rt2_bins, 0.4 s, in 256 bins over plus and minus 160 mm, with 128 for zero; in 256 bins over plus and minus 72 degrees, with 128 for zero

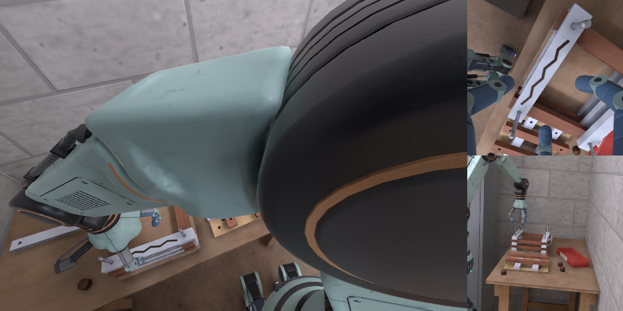R 210 393 198, 0 1 -100, 99 15 0, 80, tips 0 -48 147, 41 24 146, -42 24 147. Base. Head -13 53. Camera 47 194 681, 59 -13 -80, -22 -98 0

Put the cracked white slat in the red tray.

0 128 128 102 128 128 126 111 128 128 128 128 128 128 128 128 128 128 128 128 128 128
